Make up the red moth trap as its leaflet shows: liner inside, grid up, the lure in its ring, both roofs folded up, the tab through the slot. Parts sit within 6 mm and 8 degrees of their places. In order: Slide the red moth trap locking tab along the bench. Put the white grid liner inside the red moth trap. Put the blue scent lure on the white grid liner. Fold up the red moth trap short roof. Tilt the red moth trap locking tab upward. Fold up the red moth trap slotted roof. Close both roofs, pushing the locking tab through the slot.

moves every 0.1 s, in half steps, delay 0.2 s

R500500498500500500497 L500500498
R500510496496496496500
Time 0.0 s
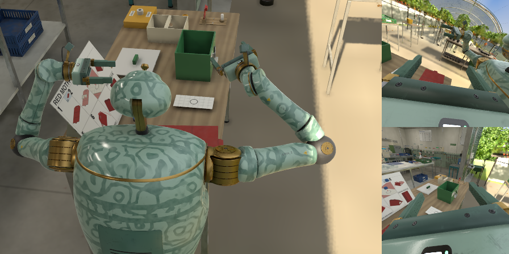C542 R527699576467506594589470533110e594738492 L429709562600507505506487401110e345766532

R499530494489492491495
R499552492482486484500
R497572490476478478494 L500498500
R499588486471474473500
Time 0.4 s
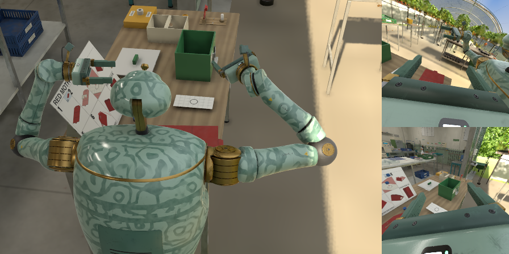C542 R527704575464513592586468538103e595738490 L429709562600507505506487401110e345766532

R500598484467472469494
R500602482465472470500
R500602480465470470494
R502602480464470468500
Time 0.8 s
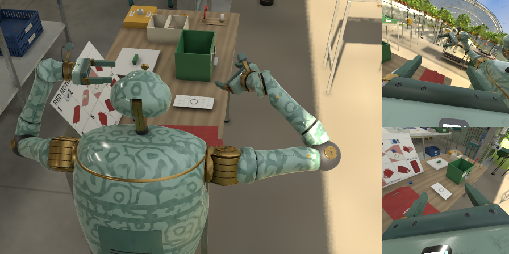C542 R526724573453541578569463562091e596737484 L429709562600507505506487401110e345766532

R502600480464470468494
R504600479464470468500
R506600477464470468494
R506598477464470468500
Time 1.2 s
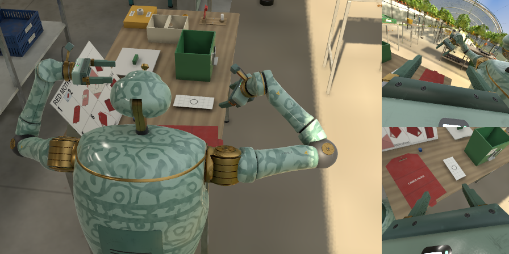C542 R527746569451570552545469584079e595739489 L429709562600507505506487401110e345766532

R506598479466472467496
R508590479469474469500
R508578481471476471497
R507560485478480478500
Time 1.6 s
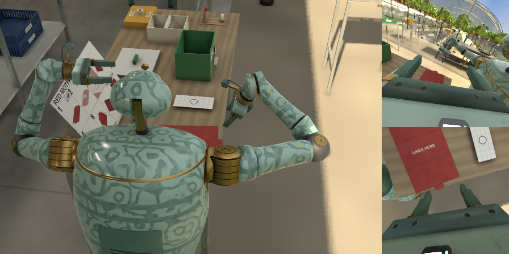C542 R528768565462590521519485597069e592742498 L429709562600507505506487401110e345765532

R505540489484488486500
R503522494491494491500
R502510496495496494500
R500504498
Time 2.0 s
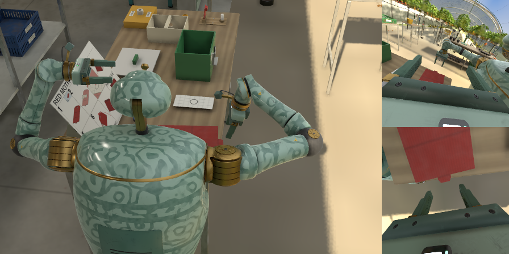C542 R529779562474597503506499600066e589743505 L429709562600507505506487401110e345765532

R500502500
R500502498500500500500
R500500498
hold
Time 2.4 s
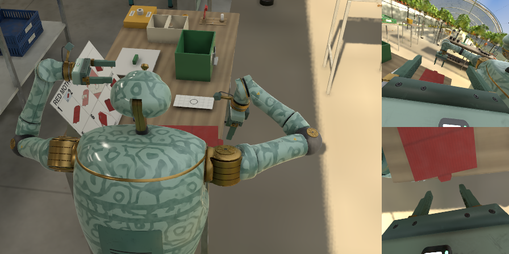C542 R529781562476597501504500600066e588743507 L429709562600507505506487401110e345766532

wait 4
R500498498
hold
hold
R498500498500500498497
R490504499499500488500
R480510502499500476495
R472520503499500468500
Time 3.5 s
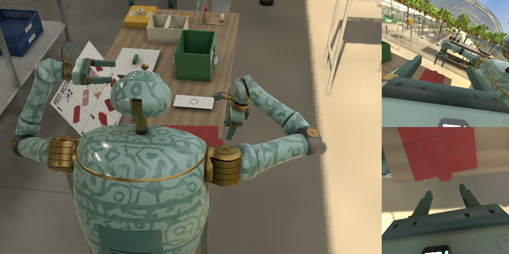C542 R529781562476597501504500600064e588743507 L429709562600507505506487401110e345766532

R472530501499500468500
R482540500500500480500
R494548499
R500546498
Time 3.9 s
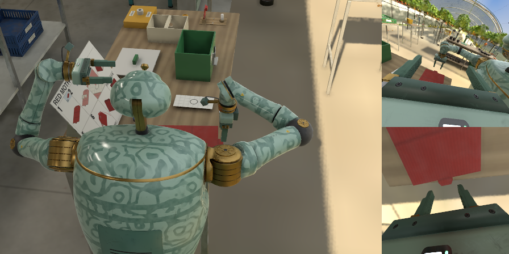C542 R524785562497600500504500600059e582742517 L429709562600507505506487401110e345766532

R500538500
R500522498
R500510498
hold
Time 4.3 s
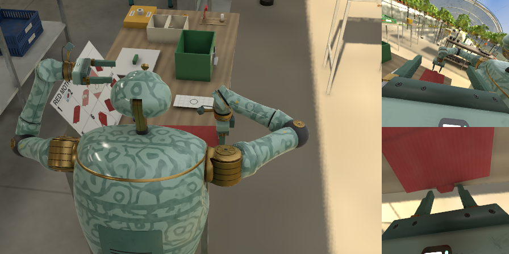C542 R523795562500600500505500600059e580746518 L429709562600507505506487401110e345766532

hold
hold
R502500498498500498496
R502496498
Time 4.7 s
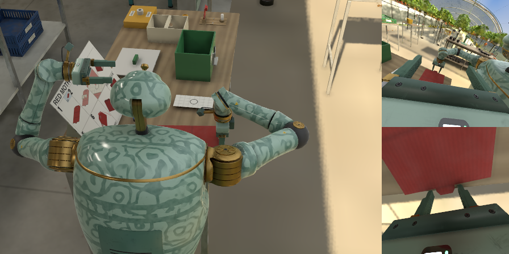C542 R523796562500600501505499600058e581746518 L429709562600507505506487401110e345766532

R500496498498500500494
hold
hold
R500498500500500500494
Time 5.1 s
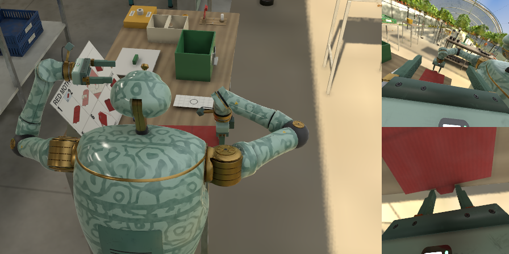C542 R523795562500600500505500600049e580746518 L429709562600507505506487401110e345766532

hold
R500498498500500500494
hold
hold
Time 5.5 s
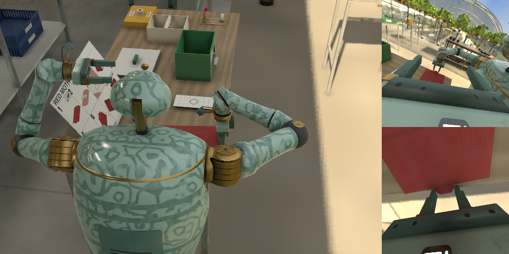C542 R523795562500600500505500600038e580746518 L429709562600507505506487401110e345766532

hold
R500500500500500500519
hold
hold
hold
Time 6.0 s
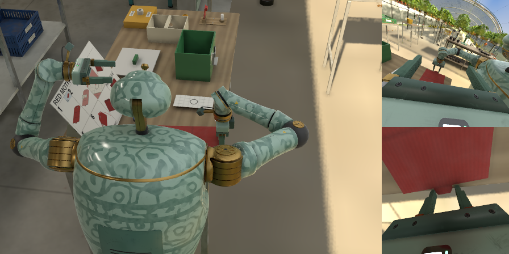C542 R523795562500600500505500600056e580746518 L429709562600507505506487401110e345766532

R500498498
R499498494502502500500
R499500494
R502504496500502500500
R502504498
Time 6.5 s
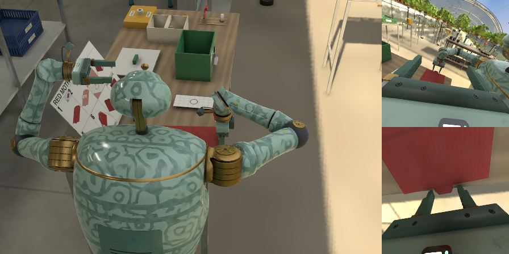C542 R523795562500600500505500600057e581746518 L429709562600507505506487401110e345766532

R500502500
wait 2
R500502500500500500497
hold
R500502498498500500495
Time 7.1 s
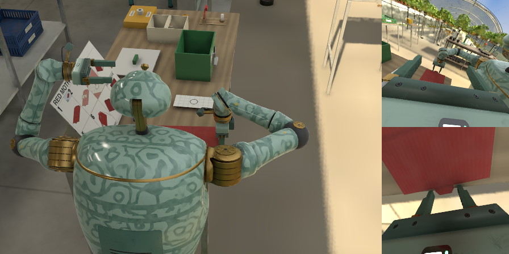C542 R523796561500600500506500600056e581746518 L429709562600507505506487401110e345766532

hold
R500502498498500500494
hold
R500502498500500500494
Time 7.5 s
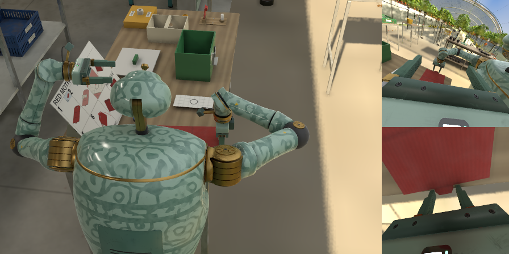C542 R523796562500600500506500600049e581746518 L429709562600507505506487401110e345766532

hold
hold
hold
R506498497
R512494497
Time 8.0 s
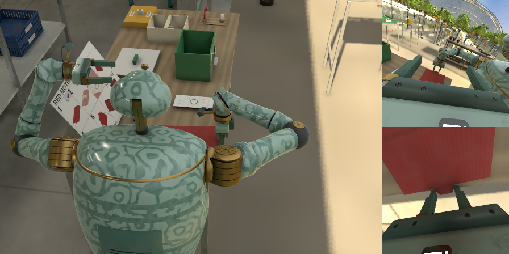C542 R523796562500600500506500600043e581746518 L429709562600507505506487401110e345766532

R518492496500502500500
R526494495500504500500
R540498494500506500500
R551500491500506500500
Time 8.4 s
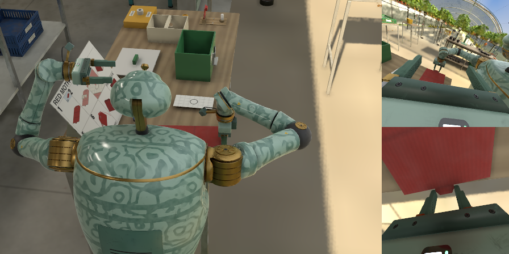C542 R526795561500600500507500600043e582746516 L429709562600507505506487401110e345766532

R555498490500508500500
R555498492500508500500
R548500493500506498500
R536500494500504498517
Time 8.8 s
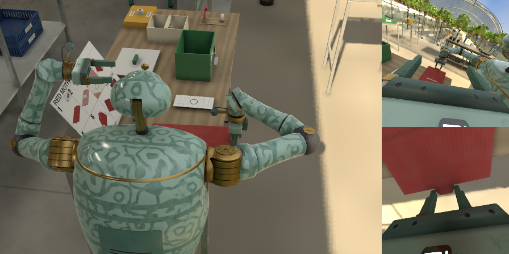C542 R537795559500600500512500599043e587744508 L429709562600507505506487401110e345766532

R520502496
hold
R500502498
hold
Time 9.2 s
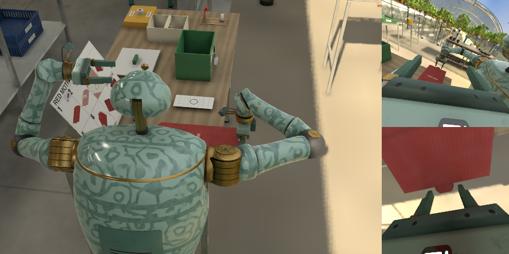C542 R543795559500600500515500599060e590743503 L429709562600507505506487401110e345766532

hold
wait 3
R500476500
R500454500
R500448500
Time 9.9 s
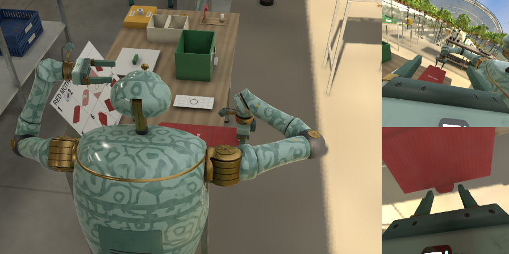C542 R543795558500600500515500599060e590743503 L429709562600507505506487401110e345766532

R500456500
R500472500
R500488500
R500496500
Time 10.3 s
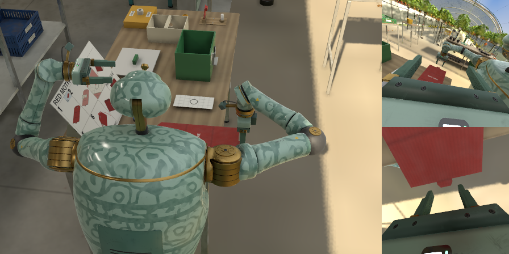C542 R543786559500600500515500599060e590739504 L429709562600507505506487401110e345766532

hold
R500498498
hold
L500498498
R500492498e500494498 L500492496e493488495
R500478498e498478496 L499478494e489470487
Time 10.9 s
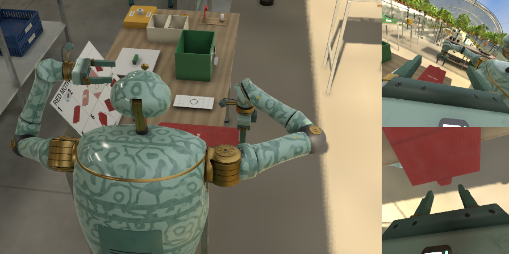C542 R543784559500600500515500599060e590738504 L429709562600507505506487401110e345766532

R500464498e495462492 L499464494502500500500e486454481
R500454498e495454492 L499454494e488442481
R500448498502500500500e493450493 L500448496e490438485
R500446498e493448493 L500446500e493438487
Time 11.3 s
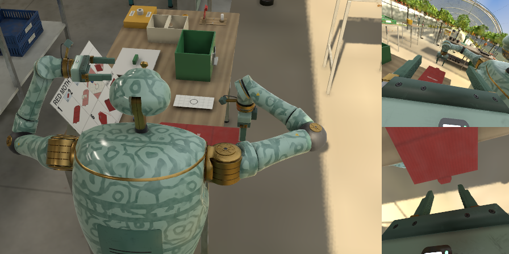C542 R543779558500600500515500599060e589734503 L429704561600507505506488401110e343759530

R500450498e493448493 L500450498e495442486
R500456500e493450495 L500456498e497448486
R500458500e493452495 L498458500e497450486
R500458500e493454495 L498458500e497452488
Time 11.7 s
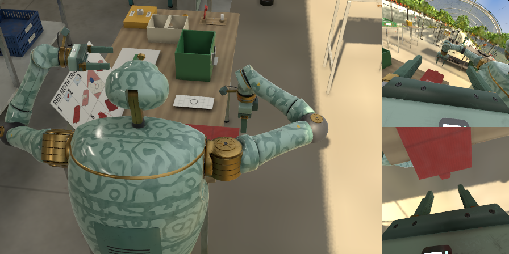C542 R543768558500600501515499599060e588722501 L429693561600507505505488401110e341746527

R500462498e493458495 L500462500e499456488
R500462500e493456495 L500462500e499454488
R500460500e493454495 L500458500e499452488
R500458500500500500500e493452495 L500458500e499450490
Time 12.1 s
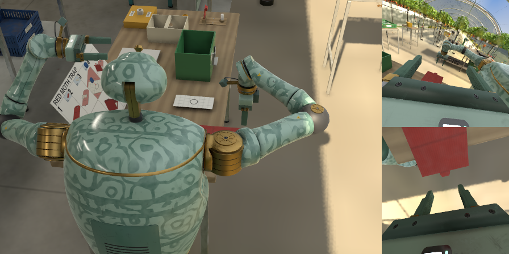C542 R543759558500600501515499599060e587712500 L429684561600507505506488401110e341736525

R500458498e494452497 L500458500e499450490
R500458500e494454497 L500460500e499452490
R500462500e494456497 L500462502e497454488
R500472500498500500500e494460497 L500472502e497458486
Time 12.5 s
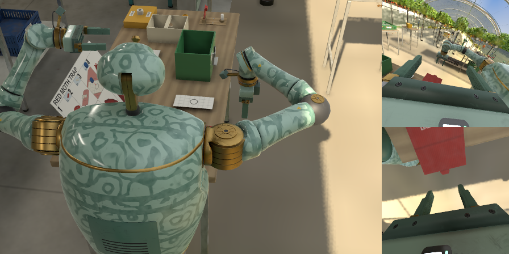C542 R543750558500600501515499599060e585702499 L429675561600507505505488401110e341725523

R500484500e496470498 L500482502498500500500e497470486
L500494502e497486494
R500500500
hold
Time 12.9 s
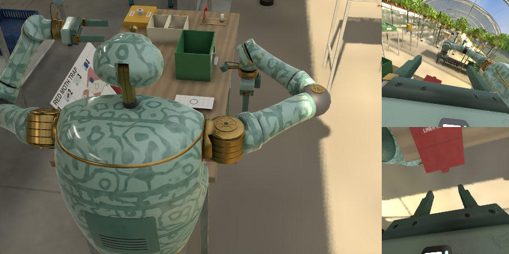C542 R543744558500600500515500599060e584694499 L429669562600507505506487401110e340716520

hold
hold
hold
B499498503
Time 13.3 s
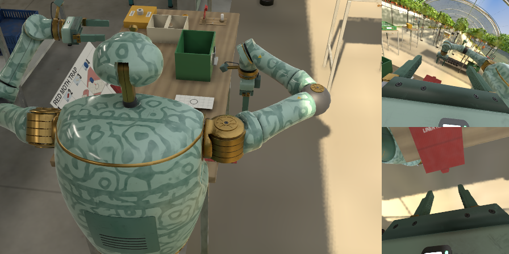C542 R543745559500600500515500599060e584694499 L429669562600507505506487401110e340716520

B498495507
B497491512
B496488516
B495485520
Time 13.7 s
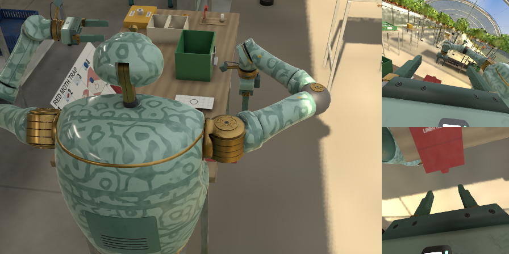C542 R543745559500600500514500599060e584694499 L428669561600507506507487401110e340716518

B495482524
B494479528
B492476532
B491473537
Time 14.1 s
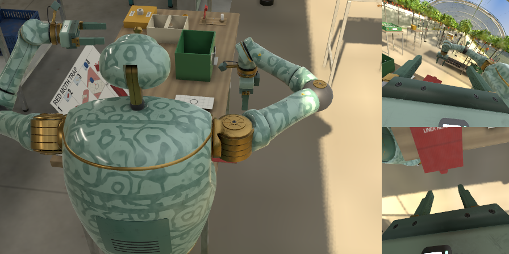C542 R542745561500600500508500600060e587694504 L428669557599507511512487402110e342716509

B491471540
B491468543
B490466546
B489463550
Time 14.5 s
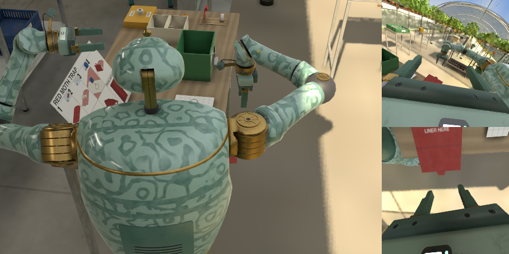C542 R541744565500600500497500600060e591694514 L428669548597507522523487404110e348716492

B488460554
B488458556
B488457558
B487454561
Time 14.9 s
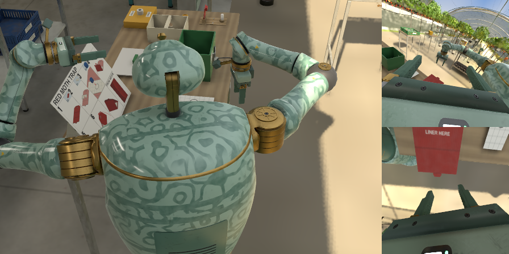C542 R538744571500600500482500598060e595694527 L428669537593507536537487408110e358716469

B487452564
B486451566
B486450568
B486448570
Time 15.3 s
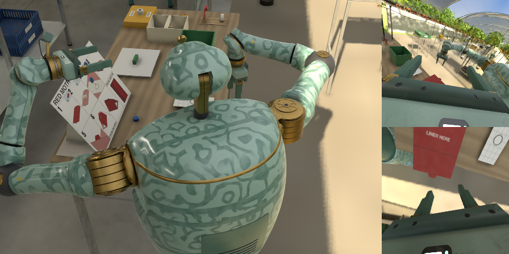C542 R533744577500600500464500593060e598694544 L432669524585507553553487416110e375716444

B486447571
B485447572
B485446572
B485445573
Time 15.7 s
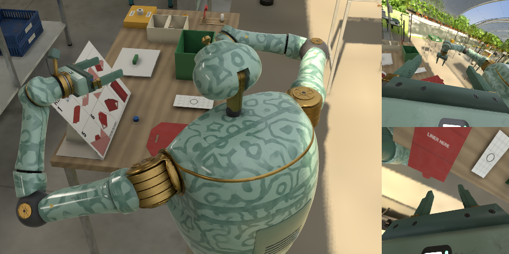C542 R527744583500600500446500584060e597694564 L439669509572507569570487429110e400716419

B485445574
B485445574
B485445574
B485445574
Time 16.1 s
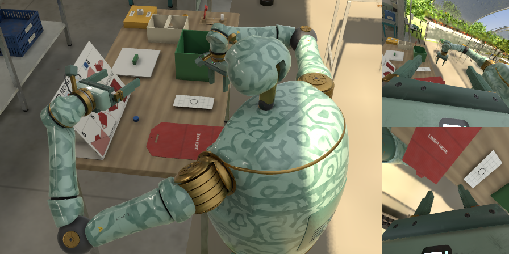C542 R519744587500600500429500570060e591694584 L449669496555507583583487446110e431716400

B485446573
B485446572
B486447571
B486448570
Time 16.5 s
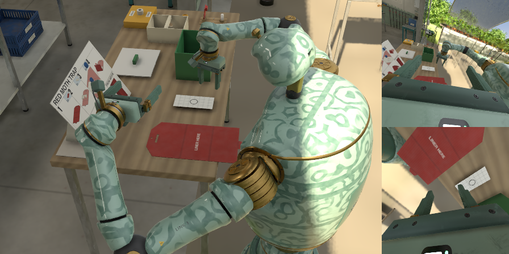C542 R510744589500600500415500552060e581694603 L462669485535507594593487466110e466716387

B486449568
B486450566
B486452564
B487454562
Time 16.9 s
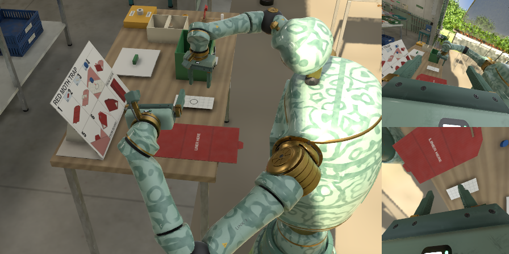C542 R501745590500600500406500533060e568694618 L477669478514507599598487487110e501716383

B488456559
B488458557
B488460554
B489462551
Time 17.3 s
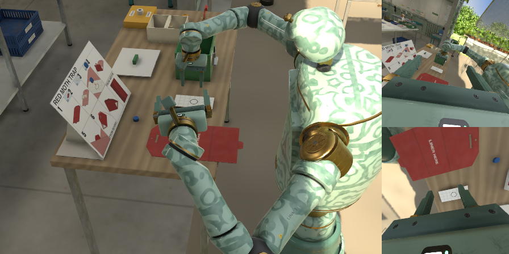C542 R494744589500600500401500515060e554694629 L490669474495507600599487506110e532716386

B490464548
B490467545
B490470541
B491473538
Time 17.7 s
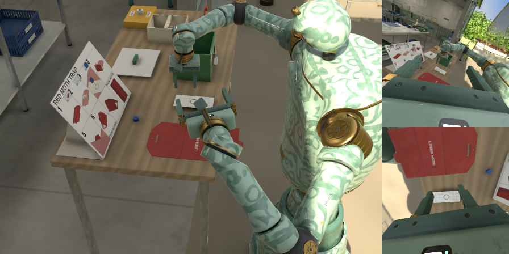C542 R488744587500600500400500499060e540694636 L502669473480507598597487521110e557716392

B493475534
B494478529
B494481525
B494484521
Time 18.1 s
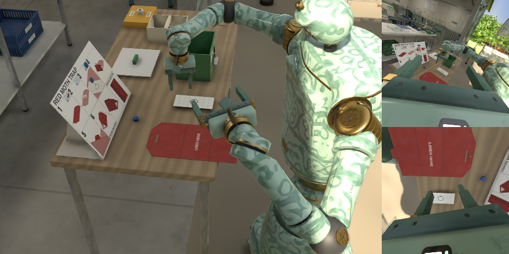C542 R483744585500600500401500488060e530694640 L511669474469507595594487532110e575716399

B496487517
B497491513
B498494509
B499497505
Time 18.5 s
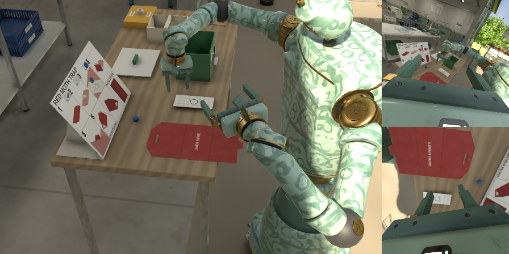C542 R481744584500600500402500481060e524694641 L516669475462507592592487538110e585716405

hold
hold
R502500500500502500503
R504504507498510501500
